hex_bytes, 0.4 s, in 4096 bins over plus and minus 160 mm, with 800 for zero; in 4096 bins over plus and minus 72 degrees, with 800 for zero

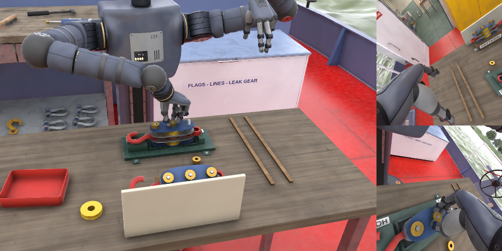R -27 641 1026, 0 100 0, 61 0 80, 17, tips 17 30 124, 24 61 126, 5 63 125, -10 40 61, -21 40 55. L 226 403 1135, 0 100 0, -36 0 93, 96, tips 15 12 123, 23 -106 124, 6 -106 125, -10 -40 66, -21 -39 60. Base. Camera 734, 2 54 84, 100 -4 0

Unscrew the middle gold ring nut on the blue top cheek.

8038027FE7FD7FD310F997F68487E28007DC7E87FD7E87E88018007EA7FB8107E3800800800800800800000800800800800800800800800800800800800800800800800800800
